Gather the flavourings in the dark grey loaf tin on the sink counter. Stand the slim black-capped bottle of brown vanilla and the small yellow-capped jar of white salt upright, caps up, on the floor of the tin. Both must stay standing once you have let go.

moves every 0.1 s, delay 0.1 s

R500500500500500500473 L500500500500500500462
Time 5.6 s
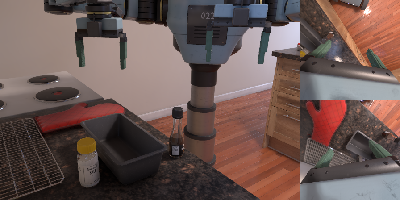C520 R464539430500600499598500479110e420494490 L550530409499600500598500480110e622492418

R501504490497501501500 L493505499498504501500
R502510473493503502500 L482512498494509504500
R502516459489505504500 L475517497490513505500
R502519451486507505500 L474517496489515506500
R503518449483508506500 L475516497489516506500
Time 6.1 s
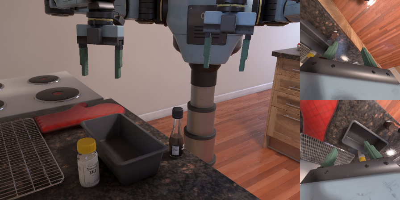C520 R465543421497600491597501475083e422496485 L544534408495600492595502469072e619494418

R503517450482507506500 L477515497490516506500
R503517450482507506500 L476515498490516506500
R502518448482508506500e516509477 L475515498489515506500
R502517452485507505500 L475516497489514506500
R503515457487505504500 L474517498490515506500
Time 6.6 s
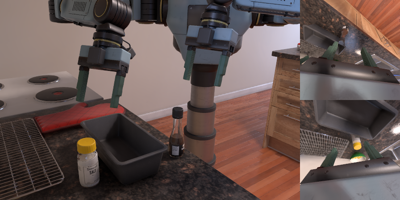C520 R466553391481590461591501460083e430500473 L529543406479594475580502440072e615500417

R502512467491503503500 L476515499493511504500
R501508478 L482512499496505502500
R500504488 L489507499
R501502495499500500500
R501500499
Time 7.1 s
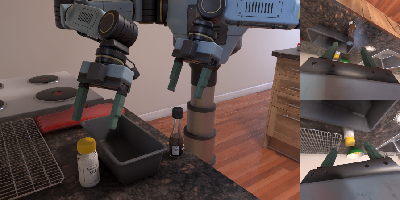C520 R467558379477585453590500456083e437504465 L520550406471591470571500430072e610504417

hold
hold
R497506495 L497509497
R494516488 L492522493
R492523485 L489532490
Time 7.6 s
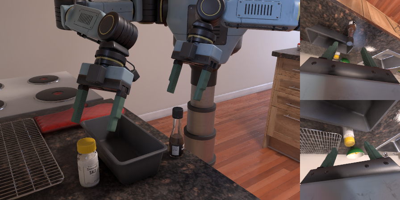C520 R467559378477585452590500456083e437505464 L520551405471591470572500430072e610505417

R491524485 L488533488
R493520487 L490528490
R496516490 L493522493
R498510494 L496513496
hold
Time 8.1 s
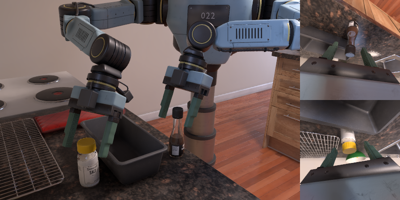C520 R463570370477585453590500456083e441510461 L514567400471591470572500430072e604513417

hold
hold
hold
L500500499
R500500500500500500460 L500500500500500500460
R500500500500500500460 L500500500500500500460
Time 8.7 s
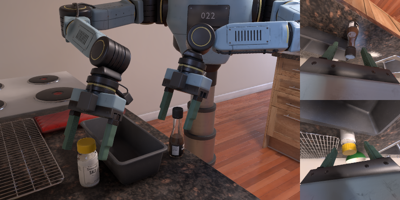C520 R463571370477585452590500456083e442511461 L514568399471591470572500430072e604514418

R500500500500500500460 L500500500500500500460
R500500500500500500460 L500500500500500500460
R500500500500500500460 L500500500500500500465
R500500500500500500462
R500497500 L500498500
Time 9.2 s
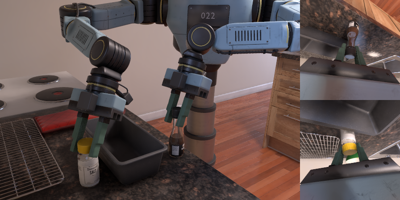C520 R463571370477585452590500456038e442511461 L514568399471591470572500430027e604514418

R500488500 L500489500
R500478500 L500478500
R500471500 L500470500
R500470500 L500470500
R500481500 L500482500
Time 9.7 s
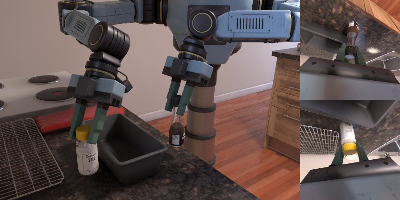C520 R463561370477585452590500456038e441507461 L514558399471591470572500430026e604509417

L500494500
hold
hold
hold
R501486505500499500500
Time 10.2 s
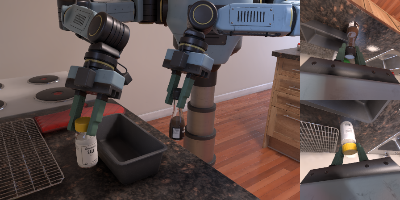C520 R463558370477585452590500456038e441505461 L514555399470591470572500430026e604507417

R503473511500497500500
R506470524500494500500
R509478537500492500500
R510487545500491500500
R511496548501491500500
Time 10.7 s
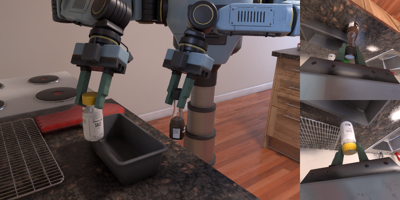C520 R466547382481584450594500465038e434500468 L514555399470591470572500430026e604507417

R512505548501491500500
R511514545500491499500e481502529
R509526535500492499500e486509522
R505533522501494500500e492512513
R503535511501497500500
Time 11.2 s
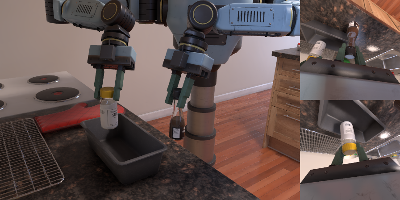C520 R471552402489584447598500479038e423501482 L514555400470591470572500430026e604507417

R502532504
R500526501
R500521500
R500516500
R500511500
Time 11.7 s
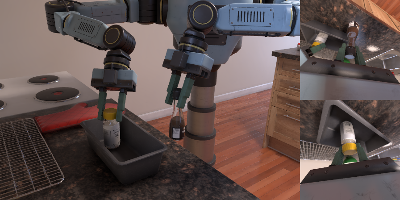C520 R471569405490585448598500482038e423508483 L514555399471591470572500430026e604507417

R500505500
hold
L500500500
hold
R500504501501500500531
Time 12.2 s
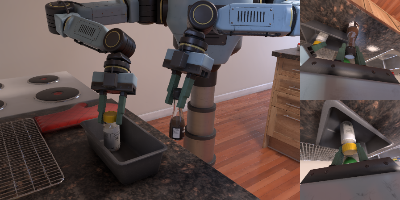C520 R471570405490584447598500482038e423509483 L514555399470591470572500430026e604507417

hold
hold
hold
hold
hold
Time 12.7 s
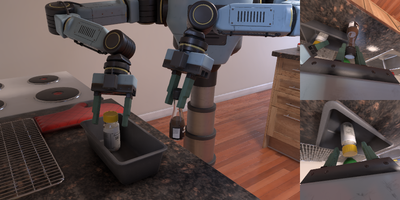C520 R471571405490585448598500482069e423509483 L514555399470591470572500430026e604507417

R501497501 L499497500
R502487507 L495485498500501500500
R502475515 L488472494
R501466523 L474470488500502500500
R498462527 L460479482500502500500
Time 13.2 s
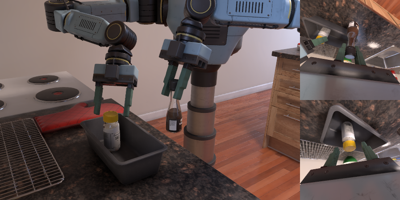C520 R472565408490585448598500482069e422507485 L512549398470591470571500429026e602504417

R490463529 L452491478500503500500
R482469530 L452502478499503500500
R477475528500500500500 L458517481499503501500
R477483523 L467529485
R486492513 L481537490
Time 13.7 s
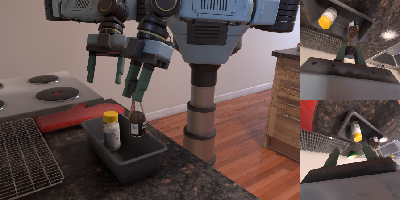C520 R464547425490585448598500482069e416501501 L487548387469591472567500426026e577502424

R496497504 L493537495
L500533498500501500500
L501527500
L500519501
R499500500 L500513501
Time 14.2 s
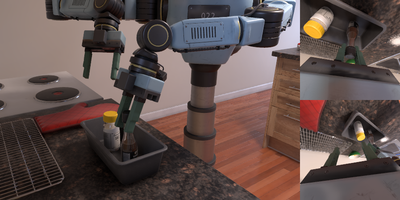C520 R462546427490585448598500482069e414501507 L484565385468591472566500425026e570511428

L500506500
R500500500
hold
hold
hold
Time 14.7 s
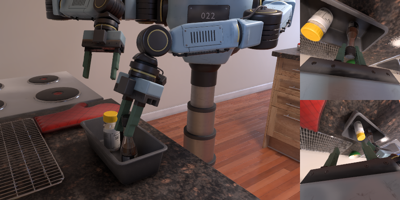C520 R462546427490585448598500482069e414501507 L484567385468591472566500425026e570513428

L500504500500500500531
hold
hold
hold
L501498501
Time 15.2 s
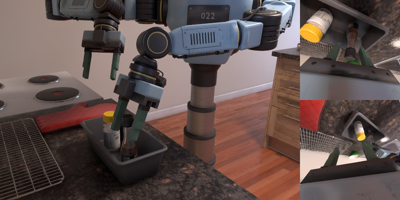C520 R462546427490585448598500482069e414501507 L484568385468591472566500425057e570513428

L504489504
L508478506
L512468509
L514463511
L514461512
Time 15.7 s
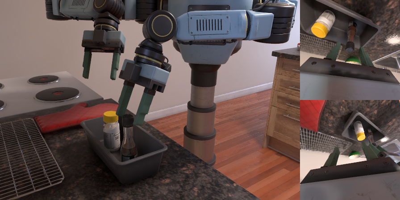C520 R462546427490585448598500482069e414501507 L488557388468590472566500425057e575509425

L513462511e515484493
L511467510e511486495
L510473508
L506484505
hold
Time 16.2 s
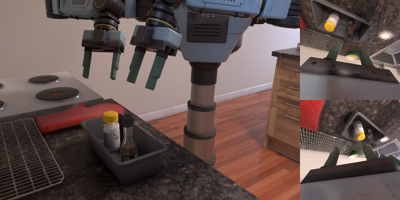C520 R462546427490585448598500482069e414499507 L494540394468590472566500425057e584499421

hold
hold
hold
hold
hold
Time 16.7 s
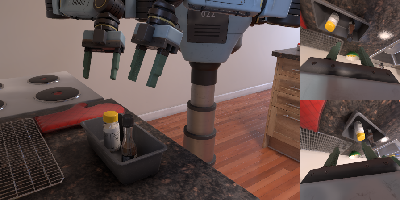C520 R462546427490585448598500482069e414500507 L494539394468591472566500425057e584499421

hold
hold
hold
hold
hold
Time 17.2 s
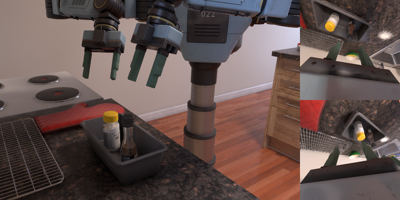C520 R462546427490585448598500482069e414500507 L494539394468591472566500425057e584499421

done
